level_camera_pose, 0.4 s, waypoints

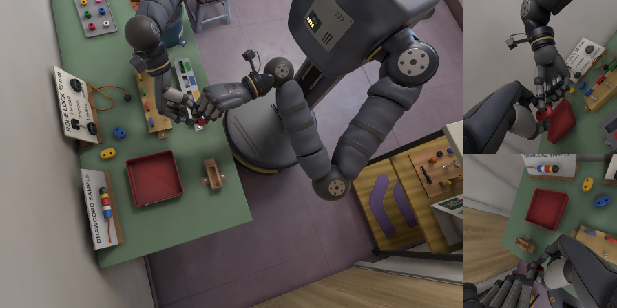R 3 671 297, 87 35 -34, -48 74 -48, 1, tips 14 35 124, 16 59 125, 7 44 69, -10 40 61, -21 40 55. L 21 669 294, -46 76 -47, 81 57 12, 11, tips 15 -29 125, 15 -64 126, 7 -45 65, -10 -41 58, -22 -41 52. Base. Camera 812, 14 95 29, 99 -15 0
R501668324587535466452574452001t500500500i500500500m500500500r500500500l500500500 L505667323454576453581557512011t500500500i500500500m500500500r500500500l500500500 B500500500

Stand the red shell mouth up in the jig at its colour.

R501668324587535466452574452000t502513496i502490497m500500495r500501496l499501497 L505667323454576453581557512009r500499499l501501501
